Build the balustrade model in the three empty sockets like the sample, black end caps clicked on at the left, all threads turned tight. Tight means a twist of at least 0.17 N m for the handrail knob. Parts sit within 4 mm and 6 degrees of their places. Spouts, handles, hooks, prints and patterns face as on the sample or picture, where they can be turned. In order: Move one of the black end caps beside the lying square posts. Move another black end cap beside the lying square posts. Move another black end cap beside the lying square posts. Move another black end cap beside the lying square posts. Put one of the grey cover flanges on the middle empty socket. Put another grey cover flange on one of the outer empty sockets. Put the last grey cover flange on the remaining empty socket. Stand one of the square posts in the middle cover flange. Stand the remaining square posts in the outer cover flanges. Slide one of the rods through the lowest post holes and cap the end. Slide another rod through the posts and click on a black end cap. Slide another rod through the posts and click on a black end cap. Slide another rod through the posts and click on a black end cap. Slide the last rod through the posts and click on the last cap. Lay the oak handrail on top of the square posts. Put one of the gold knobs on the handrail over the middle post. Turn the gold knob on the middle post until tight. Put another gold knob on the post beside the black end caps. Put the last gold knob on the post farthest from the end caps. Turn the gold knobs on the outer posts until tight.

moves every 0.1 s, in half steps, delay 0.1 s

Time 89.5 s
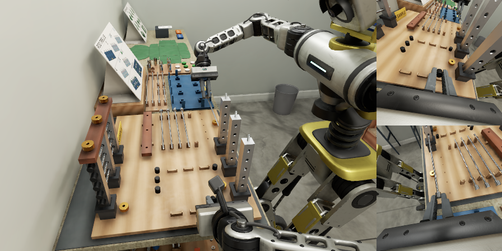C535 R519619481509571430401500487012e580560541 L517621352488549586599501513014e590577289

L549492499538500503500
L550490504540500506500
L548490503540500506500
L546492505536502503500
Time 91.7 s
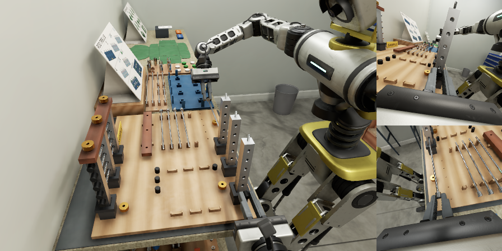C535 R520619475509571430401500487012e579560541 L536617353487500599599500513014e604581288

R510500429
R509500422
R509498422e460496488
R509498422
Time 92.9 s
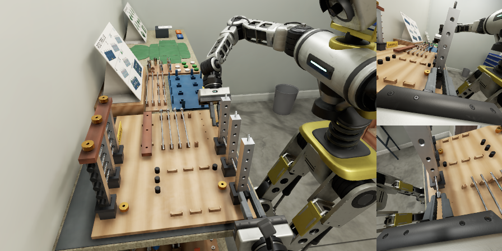C535 R526619428509571430401500487012e552560528 L536617353487500599599500513014e604580288

R504498470 L499498516
R502500480 L498498520
R501500484 L498500520
R503500484 L499500518
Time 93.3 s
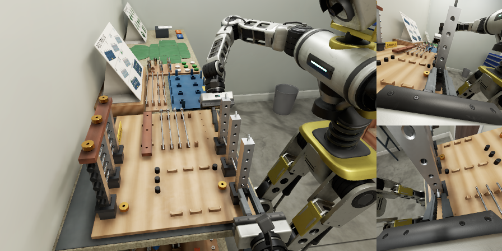C535 R527619420509571430401500487012e546559523 L535617356487500599599500513014e604581288

R503500484 L499500518
R502500490 L499500518
R502498490 L500500522
L499498524
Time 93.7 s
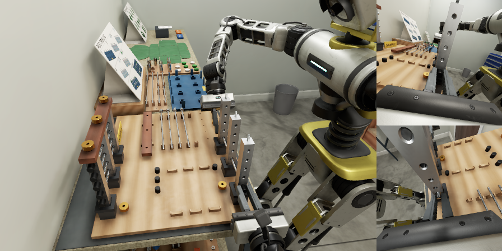C535 R527619419509571430401500487012e545559522 L535617358486501599599500514014e603581288

hold
hold
hold
R504498480
R505498476
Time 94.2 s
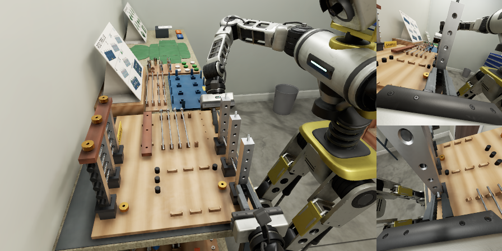C535 R527619419509572431401500487012e545559522 L535617359486501599599500514014e603582288

L499498526
L498498532
L497498534
R504498478
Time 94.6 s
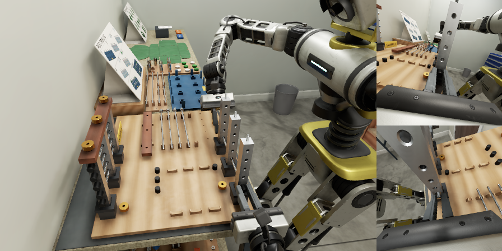C535 R527619419509572432401500488012e545558522 L535617359486501599599500514014e603582288

hold
hold
R505498473
R504498468 L500498533
L499498538
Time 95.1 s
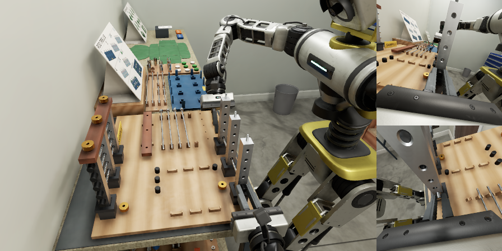C535 R527619419509573432401500488012e545558522 L535617359486501599599500514014e603582288

R505498473 L498498542
R505498474 L498498542
hold
hold
hold
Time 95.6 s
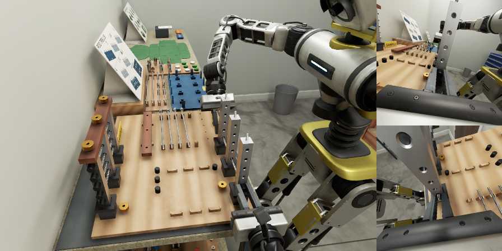C535 R527619418509573432401500488012e544558521 L535617359486502599599500514014e603582288

R504498470
R504498466
L497498546
L496498550
L497498548
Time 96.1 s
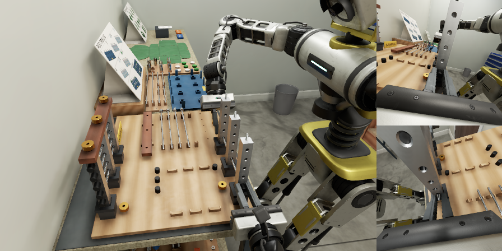C535 R527619418509573432401501487012e544558521 L535617360486502599599500514014e603582288

L497498548504502501500
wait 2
R505498476 L499498538
R503498484 L500498531
R502498492 L500498520
R502498500 L502498513
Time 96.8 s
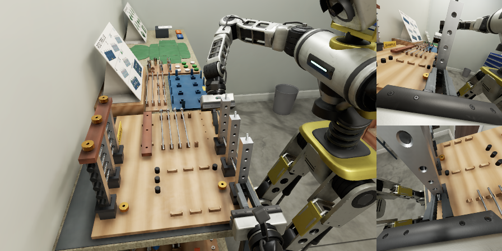C535 R527619418509573432401500487012e544558521 L535617360486501599599500514014e603582288

R502498502 L502498502
L503498496
L501500494e496492497
hold
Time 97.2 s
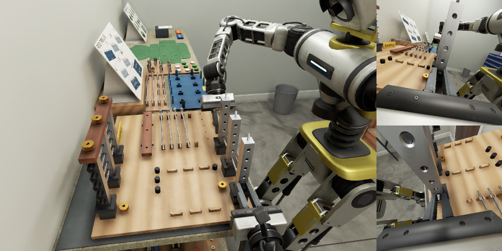C535 R528619418509571430401500487012e545559522 L535617360487500599599500513014e603582289

hold
hold
hold
R500500500500500500510
R500500500500500500509
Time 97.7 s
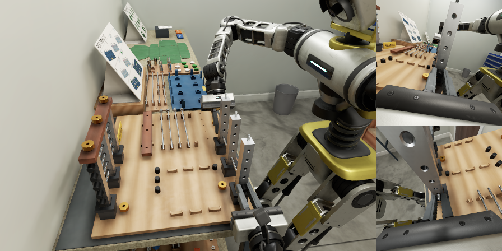C535 R528619418509571430401500487012e545559522 L535617359487500599599500513014e603581288

hold
hold
R500500502
R498500510
R498500520
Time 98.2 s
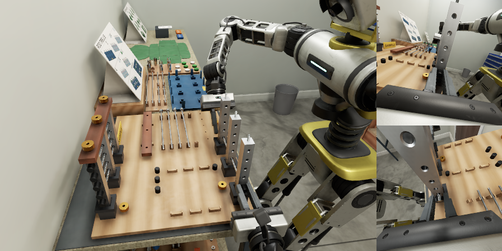C535 R528619418509571430401500487021e545559522 L535617359487500599599500513014e603581288

R497500526
R497500524
hold
R499500504
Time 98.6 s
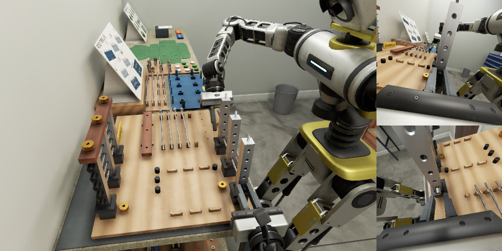C535 R527619423509571430401500487021e549560525 L535617359487500599599500513014e603581288

hold
R500500500500500500479
hold
hold
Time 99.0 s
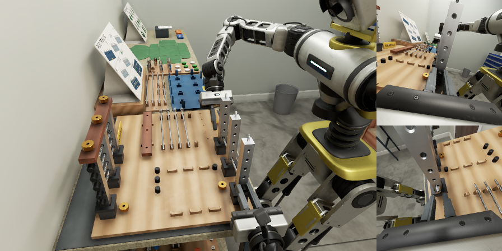C535 R527619424509571430401500487002e549560526 L535617359487500599599500513014e603581288

hold
R501502496
R502502490
R501500484 L499500504
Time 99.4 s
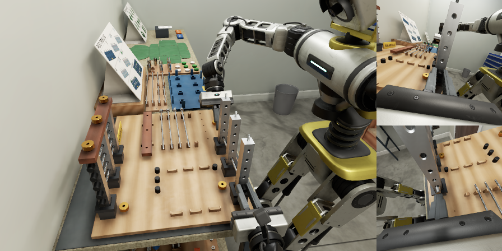C535 R527619423509571430401500487000e549560526 L535617359487500599599500513014e603581288

R501498484 L500500510
R501500484 L499500516
R504498478 L497498524
R505498473 L498498530
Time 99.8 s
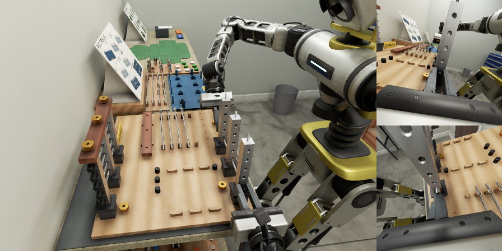C535 R527619422509572431401500487000e547560524 L535617359486501599599500514014e603581288

R506496467 L497498538
R507496465 L498498540
L498498540
hold
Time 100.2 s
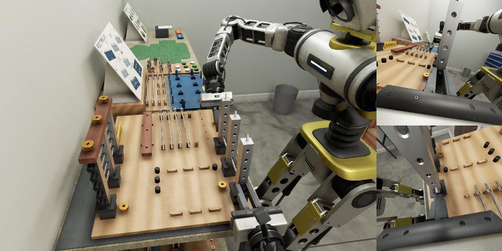C535 R527619421508573433401500488000e546559523 L535617359486501599599500514014e603581288

hold
R508496481e495502495 L500498522
R505496495e505502505 L500498508502502500510
R504500499 L501498506
R502502500
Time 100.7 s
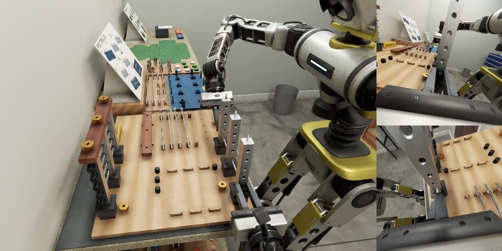C535 R527619421509572431401500487000e547559524 L535617360487501599599500513024e602581288

hold
L500500500
hold
hold
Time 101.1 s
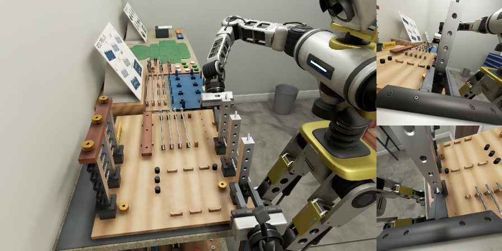C535 R527619421509571430401500487000e547559524 L535617360487501599599500513024e602581288

hold
R497488514 L503500482
R492476531500500500518 L506500460500500500505
R478478553 L507500440
R462490570 L508500428
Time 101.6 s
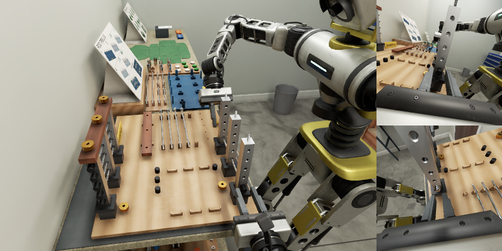C535 R526616426509571430401500487018e550559526 L536617355487501599599500513029e603580288

R448502582 L508500416
R440510588 L506502407
R438514590 L487504410493494493500
R438516590 L461504425485490485500
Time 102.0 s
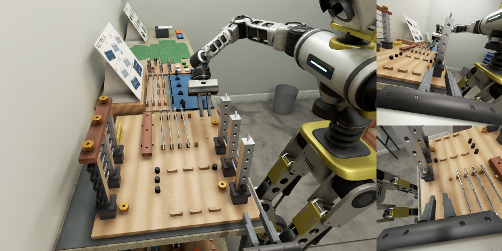C535 R514617443509571430401500487018e557560532 L537617336486501599599500514029e605578287

R438516590e504500503 L444504454478486477500
R438514590500500500500e494498497 L436508484476484475500
R441512586 L440508505474484475500
R446514579 L450508519474484477500
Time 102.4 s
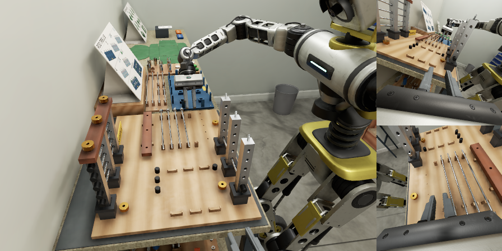C535 R501619462509571430401500487018e558561532 L526619328478519596596486525029e602577287

R458512561 L461506535474484477500
R472506541 L471506547474482477500
R486504522 L477508555474482475500
L480508559476484475500
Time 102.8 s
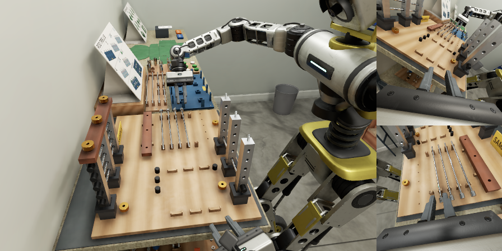C535 R493621474509571430401500487018e555562530 L518620336472541587589476540029e601574286

L482506562476484475500
L482506562476484477500
L482506560474482477500e460488507
L482506560474482475500
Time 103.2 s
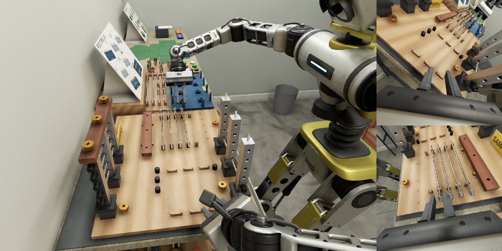C535 R493622474509571430401500487018e555562530 L513622349472561575578469554029e597572287

L483504558474482475500
L485506558476484475500
L483504558476484475500
L483504558474482475500
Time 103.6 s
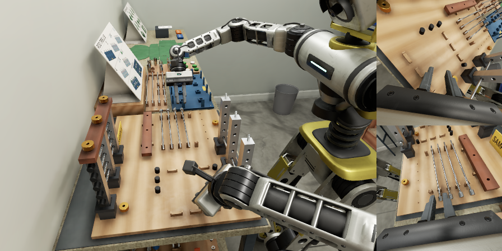C535 R493622474509571430401500487018e555562530 L510623362477577559565467568029e585571290

L485504558474482475500
L485504558474482475500
L485504558474482477500
L487502559474482477500
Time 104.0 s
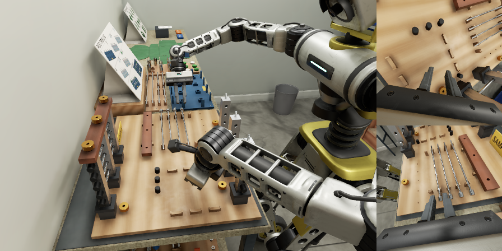C535 R493621474509571430401500487018e555562530 L506623374486590541550471581029e567569299

L493502556476484475500
L498502551476484475500
L508502544474484477500
L521500537474484477500
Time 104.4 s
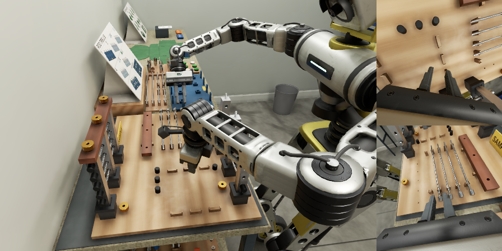C535 R493622474509571430401500487018e555562530 L505624385499597523535479591029e551567315

L533500529476484475500
L543500520476484475500
L551498512476484477500
L556498507479486480500
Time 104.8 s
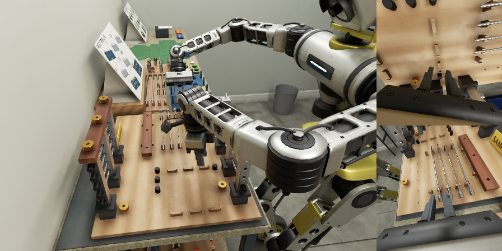C535 R493622474509571430401500487018e555562530 L512624391516599506521491597029e544564327

L546500503485490485500
L530500502490494490500
L514500501495496495500
hold
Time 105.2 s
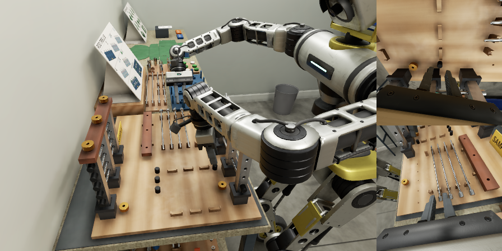C535 R493622474509571430401500487018e555562530 L521624392525597497513500599029e542564331

hold
L500500500
R500502500 L500504500
R500518500 L502520500
R500534498 L502536500498502498500
R500542498 L502542500
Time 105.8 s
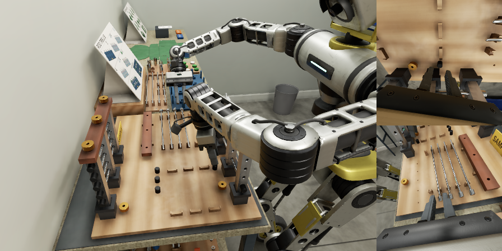C535 R493623474509571430401500487018e555563530 L521625392525597497513500599029e542564331

R500540500 L500538500500500500500
R500524500 L500524498
R500508500
L500500500
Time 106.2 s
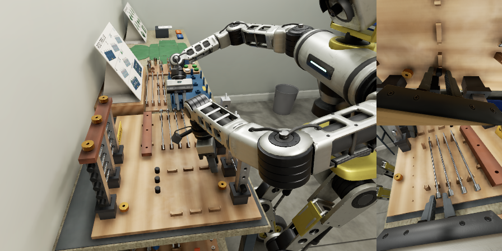C535 R493630474509571430401500487018e553566528 L521633392526596496514500599029e542568332

R500500502500500500482 L500500500500500500471
hold
R500500500
hold
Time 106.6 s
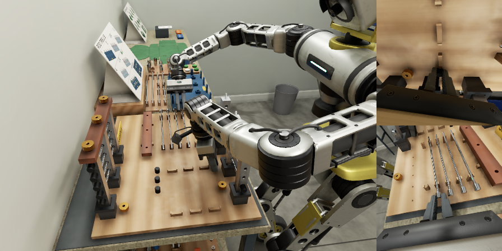C535 R493630474509571430401500487012e553566528 L521633392526596496514500599014e542568332

R500498500 L500496500
R502482500 L500480500
R504464501 L494464501502500500500
R518448503 L478454500511504504500
R535442509 L459456500521506508500
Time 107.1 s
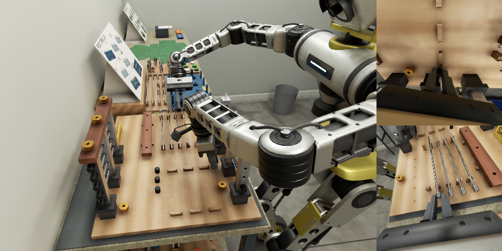C535 R493627474509571430401500487012e554564529 L521629392526597497513499599014e542566331

R562450516 L445472500528508512500
R582460520 L440488496532508512500
R587468523 L449496488532508512500
R580472519 L463496481534508515500
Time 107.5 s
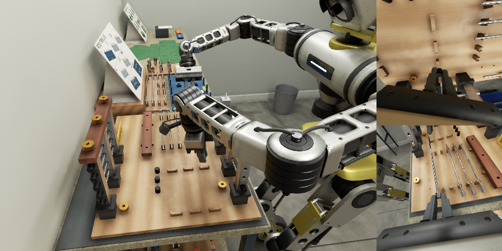C535 R505617477509571430401500487012e567560537 L510623392519597514520482596014e544566327

R562480516 L482494468534510515500e536512440
R541486510 L496492458534510515500
R520494504 L509490451534510513500
R506498501 L516488446534508513500
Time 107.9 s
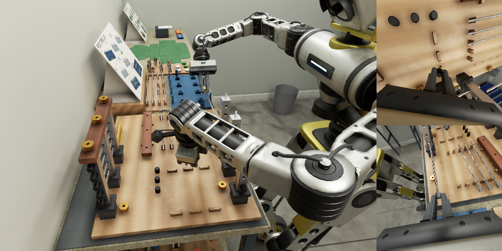C535 R518612481509571430401500487012e581559541 L505621385511593536529462588014e551569315

L519486445532508512500
L519486445532510512500
R500500500 L519486445534510513500
L521486445534510513500
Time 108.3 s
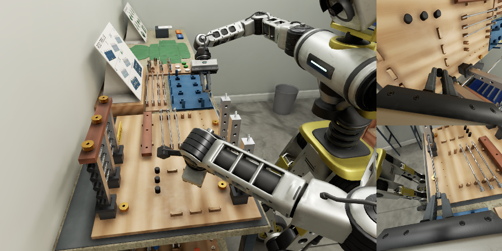C535 R519612481509571430401500487012e581558542 L509619374505582557539446574014e566573301

L521486445534510513500
L521486445532510512500
L522486447532510512500
L528486452534510515500
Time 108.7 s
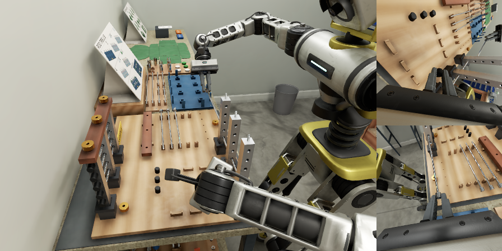C535 R519612481509571430401500487012e581558542 L514615362502566575549434556014e579575293

L534486462534510515500
L540488471534510513500
L547490480534510513500
L553490488532510512500
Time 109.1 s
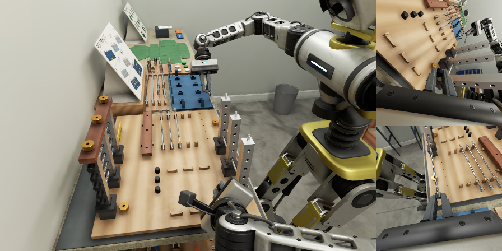C535 R519612481509571430401500487012e581558542 L521613353502546589560428535014e590577290

L556490496530508512500
L552492504528508512500
L542494506523506508500
L528496503513504505500
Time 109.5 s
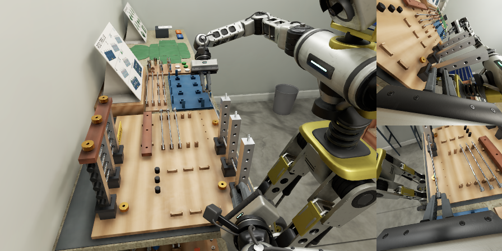C535 R519612481509571430401500487012e581558542 L532611352504525597568428515014e598577288

L514498501506502503500
L504500501502502500500
hold
hold
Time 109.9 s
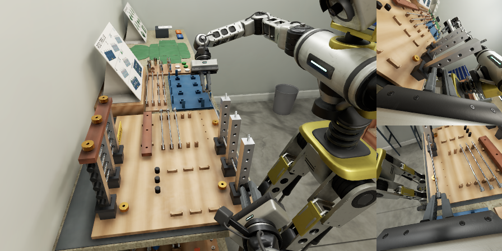C535 R519612481509571430401500487012e581558542 L536610353506519598570430509014e600577287

R502500490
R504500480
R503500476
R502500478
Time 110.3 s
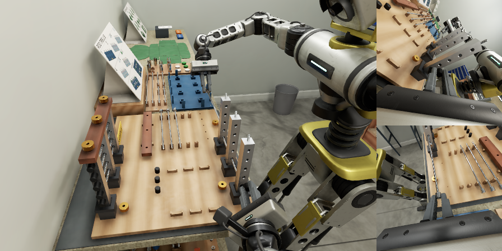C535 R520612479509571430401500487012e581559541 L536610353506519598570429509014e600577287

R501500486
R501500494
hold
hold
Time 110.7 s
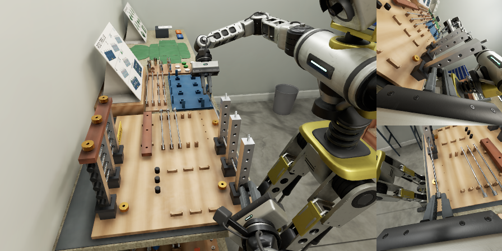C535 R520612476509571430401500487012e580559541 L536610353506519598570429509014e600577287

R501500482
R504500460
R507500440
R510498429
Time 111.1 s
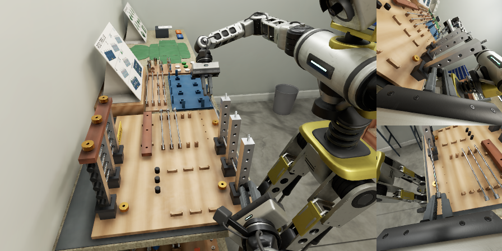C535 R520612472509571430401500487012e579559541 L536610353506519598570429509014e600577287

R509498422
R509500420
R509500420e458498488
R509500422e454494485
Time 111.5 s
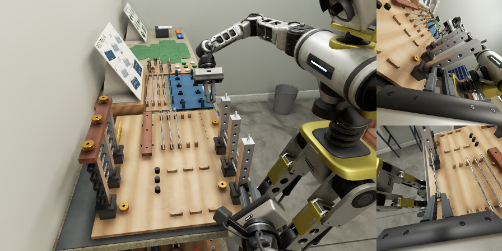C535 R522612456509571430401500487012e573560539 L536610353506519598570429509014e600577287

R509498422
R511500423
R511498423
R509498422
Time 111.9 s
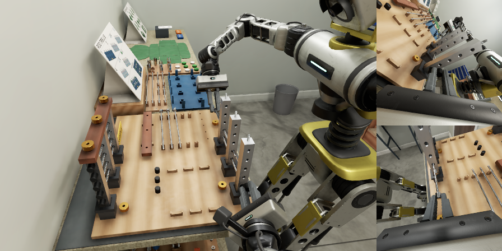C535 R525612439509571430401500487012e562559535 L536610353506519598570429509014e600577287

R508500428 L500502508
R506500438 L501502515
R506498456 L501502518
R503498472e479494484 L497500516
